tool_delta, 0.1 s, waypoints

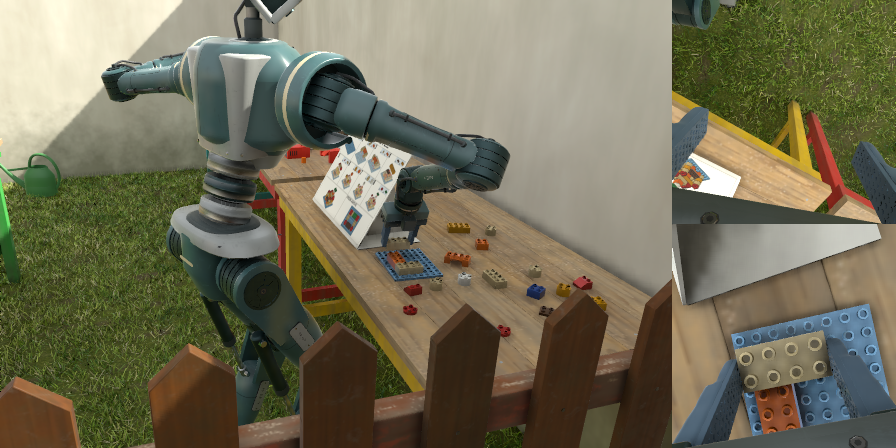R 174 599 1383, -10 92 37, 97 1 24, 63. L -305 370 1687, 0 100 0, -63 0 78, 110. Base. Camera 653, 1 37 93, 100 -2 0

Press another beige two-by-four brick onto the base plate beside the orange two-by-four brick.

R493500512500500500491 L500500500500500501500
